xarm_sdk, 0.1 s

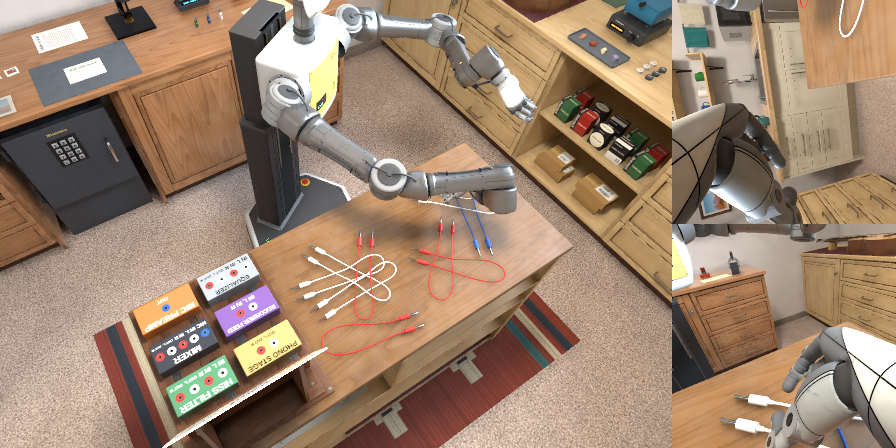R 612 -114 59, -65 -16 -74, -24 97 0, 12, tips 16 30 122, 18 71 124, 7 47 81, -11 43 72. L 780 210 201, 74 37 -56, -45 89 0, 12, tips 16 -31 122, 18 -71 123, 7 -47 80, -11 -44 71. Base. Camera 659 -1136 1288, -22 51 -83, 91 41 2
right.set_servo_cartesian([611.7, -114.2, 59.5, 179.8, -42.3, -166.1])
right.set_gripper_position(101)
right.move_thumb(16.4, 30.5, 122.3)
right.move_index(17.7, 71.0, 123.5)
right.move_middle(6.8, 46.9, 80.7)
right.move_ring(-10.8, 43.4, 71.8)
left.set_servo_cartesian([780.4, 209.7, 201.3, -179.9, 55.9, -153.2])
left.set_gripper_position(99)
left.move_thumb(16.4, -30.7, 122.3)
left.move_index(17.8, -70.9, 123.4)
left.move_middle(6.9, -46.9, 80.1)
left.move_ring(-11.2, -43.5, 71.1)
base.move(0.0, 0.0, 0.0)

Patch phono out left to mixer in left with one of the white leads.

right.set_servo_cartesian([611.3, -118.3, 59.3, 180.1, -42.0, -166.0])
right.set_gripper_position(102)
right.move_thumb(16.2, 30.4, 122.4)
right.move_index(17.2, 71.1, 123.5)
right.move_middle(6.7, 46.9, 80.7)
right.move_ring(-10.9, 43.4, 71.4)
left.set_servo_cartesian([779.7, 204.6, 202.5, -179.9, 56.1, -153.5])
left.set_gripper_position(96)
left.move_thumb(16.3, -31.1, 122.4)
left.move_index(17.8, -71.2, 123.6)
left.move_middle(6.4, -46.9, 80.2)
left.move_ring(-11.2, -42.8, 71.1)
